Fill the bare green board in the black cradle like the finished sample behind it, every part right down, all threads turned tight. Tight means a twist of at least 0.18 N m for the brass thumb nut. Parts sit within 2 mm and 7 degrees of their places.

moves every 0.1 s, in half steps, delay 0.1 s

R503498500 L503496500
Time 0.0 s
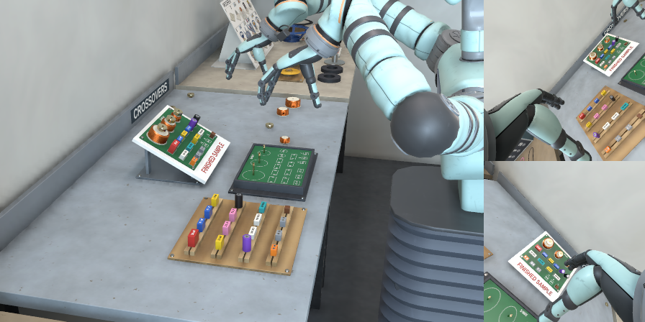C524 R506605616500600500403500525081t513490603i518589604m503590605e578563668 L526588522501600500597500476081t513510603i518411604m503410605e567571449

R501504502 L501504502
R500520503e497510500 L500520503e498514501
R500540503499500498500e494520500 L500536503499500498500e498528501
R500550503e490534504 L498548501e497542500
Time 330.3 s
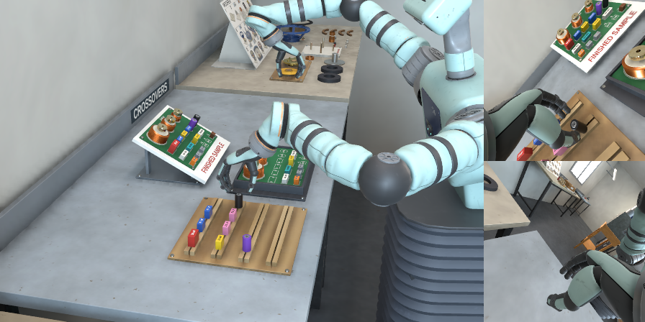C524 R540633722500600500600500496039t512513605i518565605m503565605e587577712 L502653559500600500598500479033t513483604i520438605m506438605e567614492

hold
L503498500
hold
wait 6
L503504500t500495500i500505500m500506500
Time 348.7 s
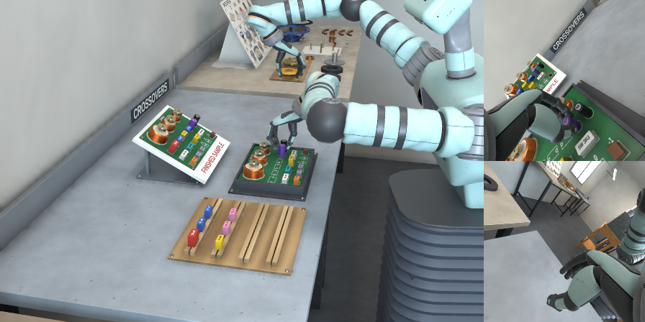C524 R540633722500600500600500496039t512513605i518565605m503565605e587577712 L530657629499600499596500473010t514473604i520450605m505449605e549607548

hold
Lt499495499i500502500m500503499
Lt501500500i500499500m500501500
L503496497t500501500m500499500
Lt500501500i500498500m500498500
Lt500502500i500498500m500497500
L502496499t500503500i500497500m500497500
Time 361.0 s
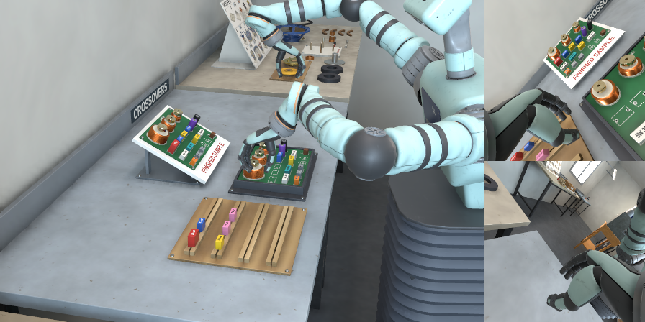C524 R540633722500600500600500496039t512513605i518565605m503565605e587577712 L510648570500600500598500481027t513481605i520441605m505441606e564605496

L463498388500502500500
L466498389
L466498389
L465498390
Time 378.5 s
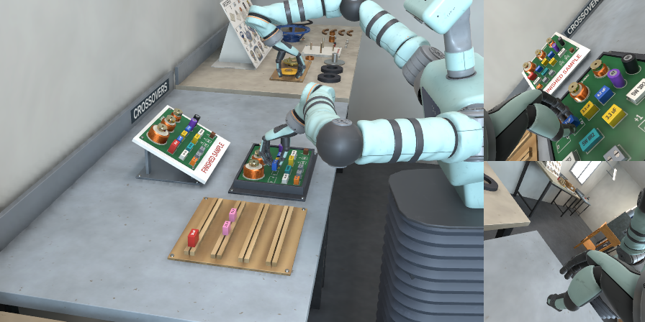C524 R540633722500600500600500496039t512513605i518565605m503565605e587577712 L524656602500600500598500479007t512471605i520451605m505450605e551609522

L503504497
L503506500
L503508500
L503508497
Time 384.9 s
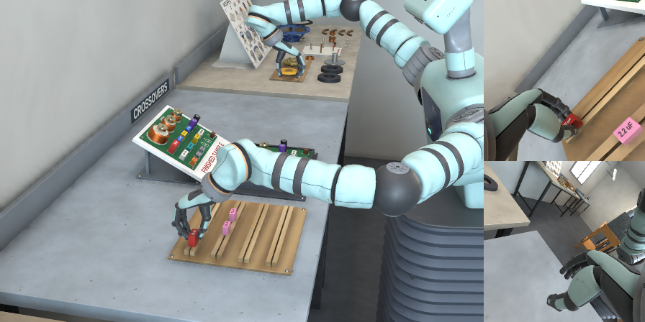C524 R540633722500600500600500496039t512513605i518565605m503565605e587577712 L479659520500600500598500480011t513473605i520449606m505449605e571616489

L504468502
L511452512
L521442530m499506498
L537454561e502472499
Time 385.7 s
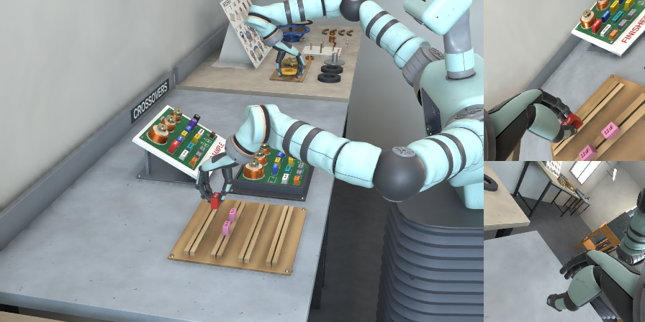C524 R540633722500600500600500496039t512513605i518565605m503565605e587577712 L491647541500600499598500480011t513473604i520450606m505449606e571609488

L561498603
L563498602
L563496602
L561496600
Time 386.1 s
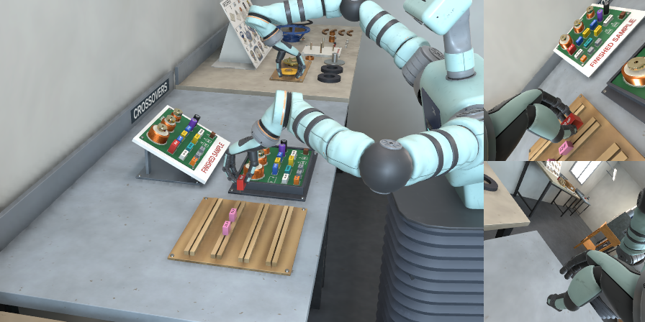C524 R540633722500600500600500496039t512513605i518565605m503565605e587577712 L505647563500600499598500479011t513473604i520450606m505449606e567607493

L561498600
L558502593
L551506583
L541516565
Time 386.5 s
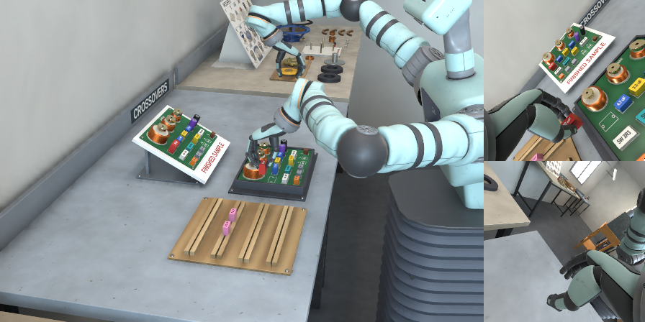C524 R540633722500600500600500496039t512513605i518565605m503565605e587577712 L517648584500600499598500479011t513473604i520450606m505449606e559606505

L528526542
L516528521
L507524505
L503512497
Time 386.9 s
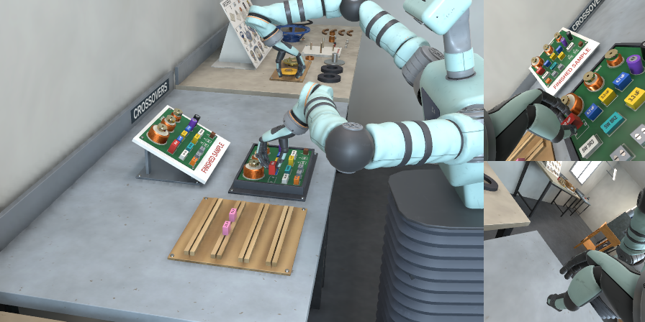C524 R540633722500600500600500496039t512513605i518565605m503565605e587577712 L522654593500600499598500479011t513473604i520450606m505449606e554608513

hold
hold
hold
L502498499501500502500
hold
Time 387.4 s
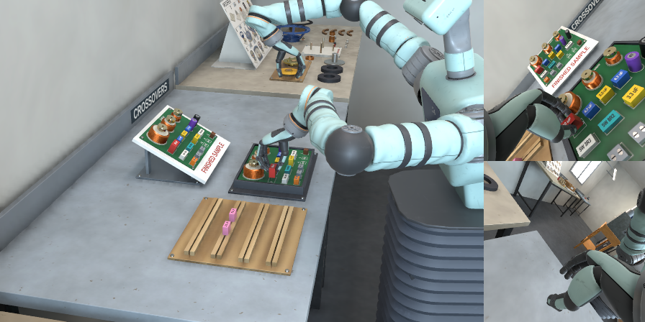C524 R540633722500600500600500496039t512513605i518565605m503565605e587577712 L522655593500600500598500479011t513473604i520450606m505449606e554609513

hold
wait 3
L502498496
L502498496501500502500
L503502497
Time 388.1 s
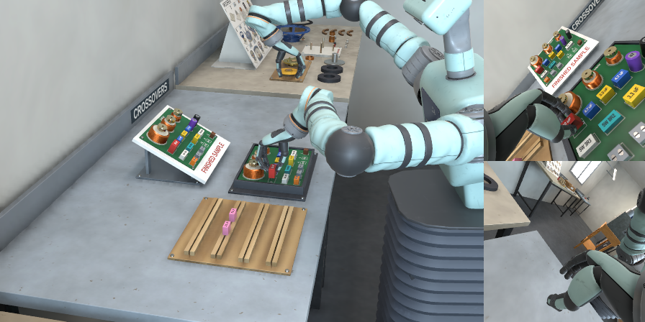C524 R540633722500600500600500496039t512513605i518565605m503565605e587577712 L522655593499600500598501479011t513473604i520450606m505449606e554609513

L502508499
L502510499
L502508499
L503508497
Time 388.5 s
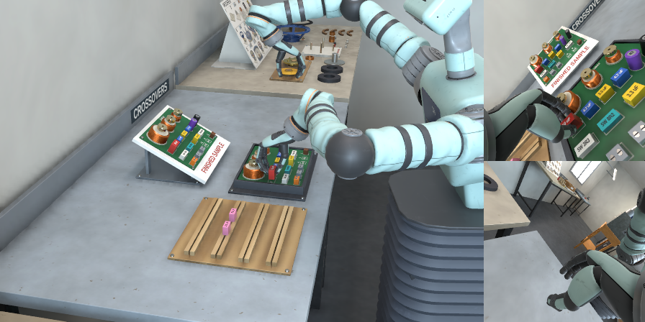C524 R540633722500600500600500496039t512513605i518565605m503565605e587577712 L522657593499600501598501479010t513472604i520450605m505450605e554610513

hold
hold
hold
hold
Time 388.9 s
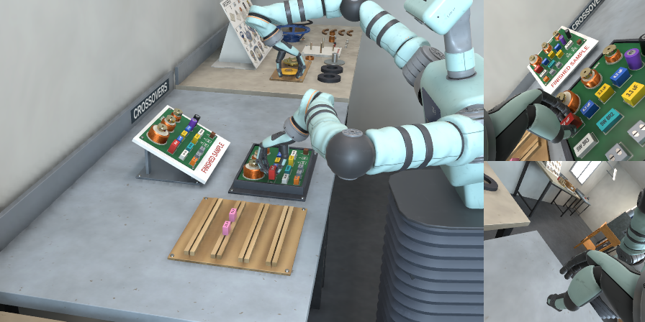C524 R540633722500600500600500496039t512513605i518565605m503565605e587577712 L522657593499600501598501479010t513472604i520450605m505450605e554611513

L502500499
L502494499
L503490497
L503486497
hold
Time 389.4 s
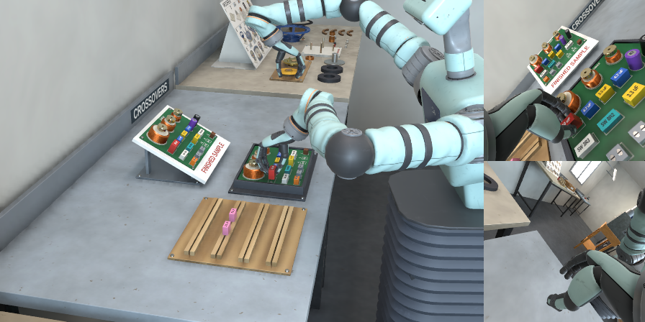C524 R539633722500600500600500496039t512513605i518565605m503565605e587577712 L522656593499600501598501479011t513473604i520450606m505449606e554610513

Lt500489497i499507497
L502496499
hold
hold
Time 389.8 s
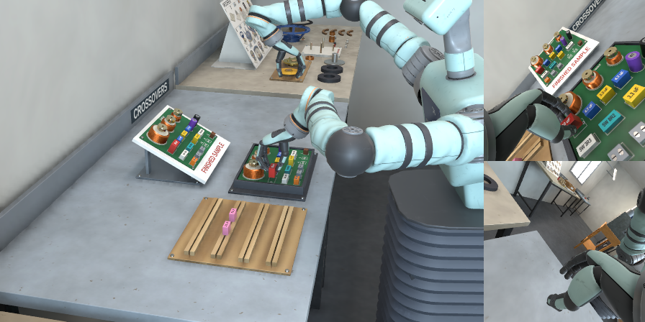C524 R540633722500600500600500496039t512513605i518565605m503565605e587577712 L522655593499600500598501479011t512473604i520451605m505450606e554609513

hold
L503496497
L502496496
L502498496
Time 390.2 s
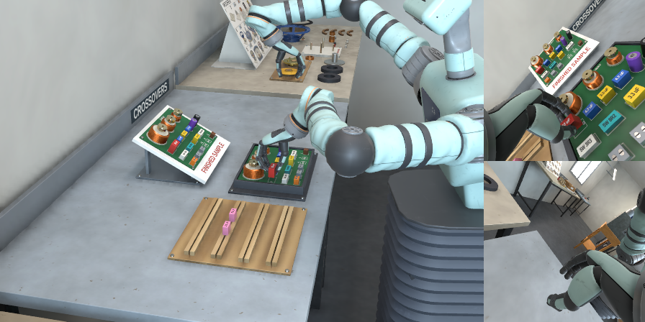C524 R540633722500600500600500496039t512513605i518565605m503565605e587577712 L522655592499600500598501479011t512473605i520451605m505450606e554609513

Lt502488497i498505499
hold
hold
hold
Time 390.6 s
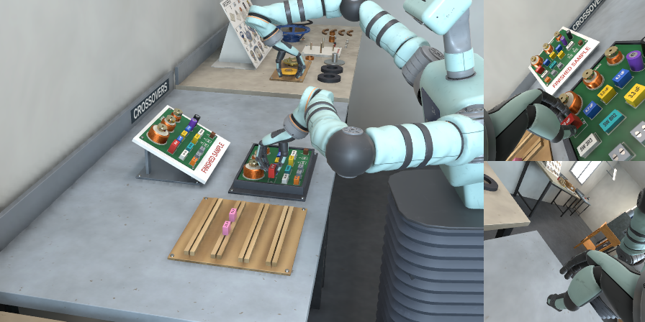C524 R540633722500600500600500496039t512513605i518565605m503565605e587577712 L522655592499600501598501479011t512473605i520450605m505450606e555609512

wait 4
L503498500
L503502500500498500500
L502506499
L503508497
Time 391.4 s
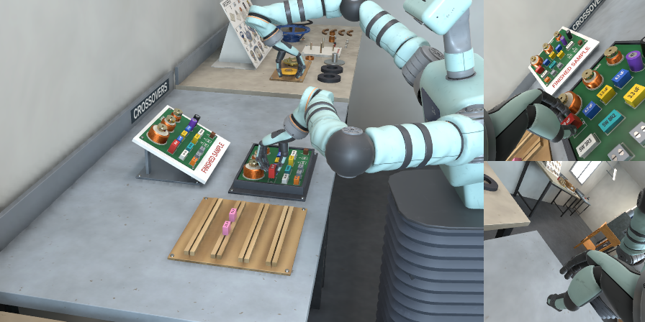C524 R540633722500600500600500496039t512513605i518565605m503565605e587577712 L522656592499600500598501480011t512473605i519450606m505450606e554609513

L503508497
L502508499
L502504499
hold
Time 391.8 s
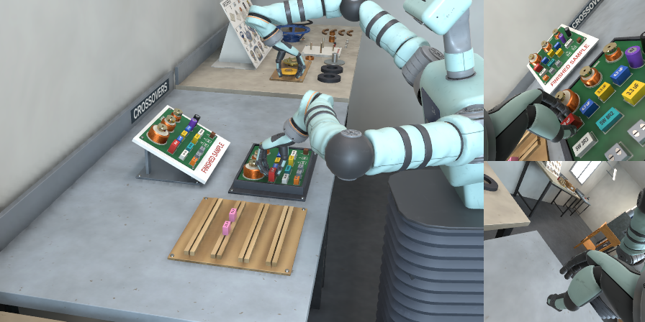C524 R540633722500600500600500496039t512513605i518565605m503565605e587577712 L522658592499600500598501480011t512473605i519450606m505450606e554611513

hold
hold
hold
L502496499t501494499i500503499m500502499
Lt499500500i500501500m500501500
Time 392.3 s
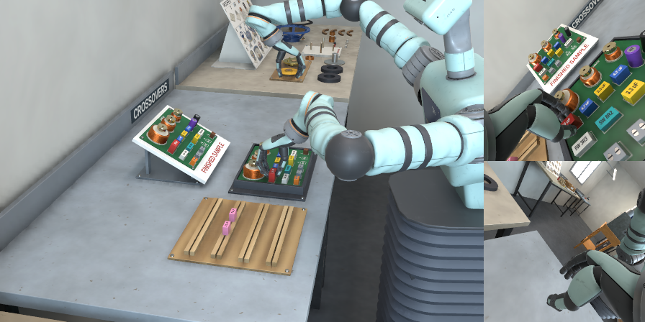C524 R540633722500600500600500496039t512513605i518565605m503565605e587577712 L522658592499600500598501480011t512473605i519450606m505450605e554611513

Lt500501500i500499500m500499500
Lt500501500i500498500m500498500
Lt500501500i500497500m500497500
L502494499t500502499i500496500m500496500
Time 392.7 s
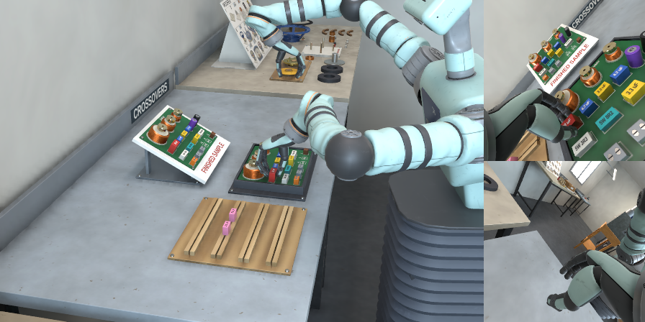C524 R540633722500600500600500496039t512513605i518565605m503565605e587577712 L522658592499600500598501480013t512476605i519450605m505449605e554611513

L502484499t500508499i500489500m500490500
L502468496t500512499i500483499m500483499
L502446485t501515500i500481500m500479499
L505432466500498500500i500486500m500487500
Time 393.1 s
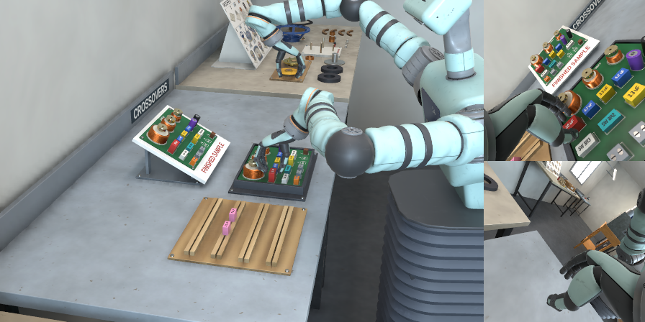C524 R539633722500600500600500496039t512513605i518565605m503565605e587577712 L522655592499600500598501480028t512481604i519441605m505441605e554609513

L509440431i500494500m501495500
L511458397500496500500i501500500
L512474380499494498500t500501500
L511482376500494497500i500501500m500501500
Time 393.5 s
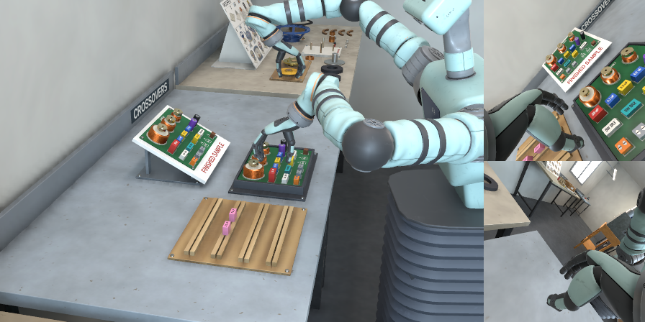C524 R540633722500600500600500496039t512513605i518565605m503565605e587577712 L523643578499600501598501482051t513492605i520428605m505428605e562601500

L511484376500494497500
L512484375499492498500
L512486378498492501500
L512486378498494501500
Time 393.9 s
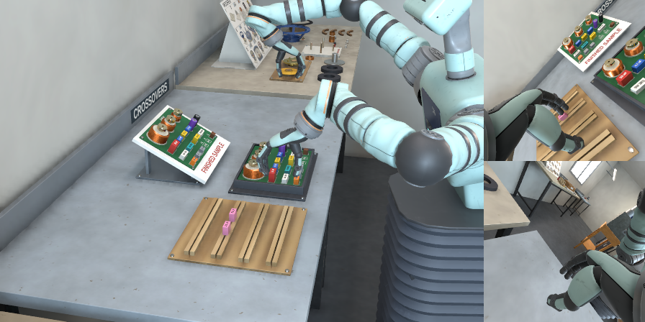C524 R540633722500600500600500496039t512513605i518565605m503565605e587577712 L525640551500600501599500487051t513492605i520429605m506429605e582598481

L512484378499494498500
L512484378499492498500
L511486379499492498500
L511486379499494498500
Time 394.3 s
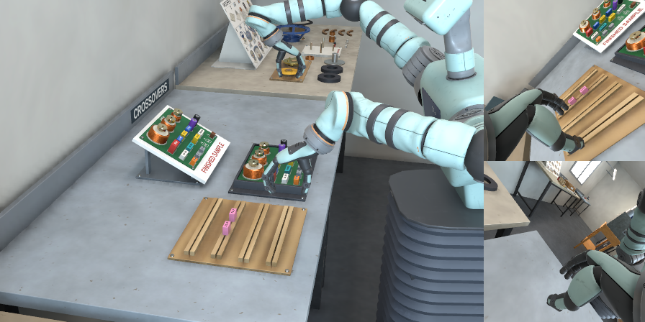C524 R540633721500600500600500496039t512513605i518565605m503565605e587577712 L527637524500600501600500492051t513492605i520429605m506429605e606592472

L510486384499494498500
L510486393
L509488410498498501500
L509490428
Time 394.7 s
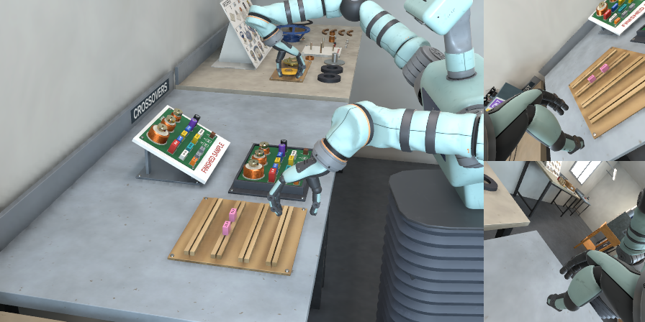C524 R540633721500600500600500496039t512513605i518565605m503565605e587577712 L529634499500600501600500496051t513492605i520429605m506429605e622586472

L506492449
L504494468
L502496485
hold
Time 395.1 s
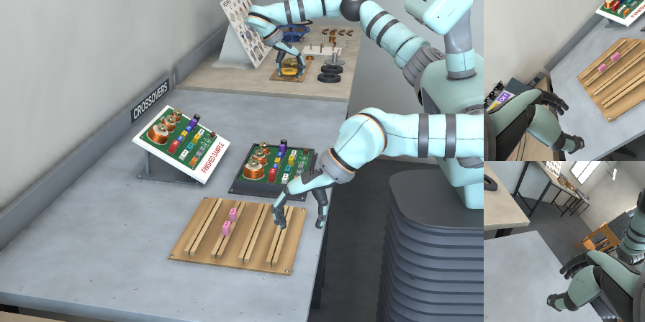C524 R540633721500600500600500496039t512513605i518565605m503565605e587577712 L530633487500600501600500496051t513492605i520429605m506429605e626584472

L503496500
hold
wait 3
L503496503
hold
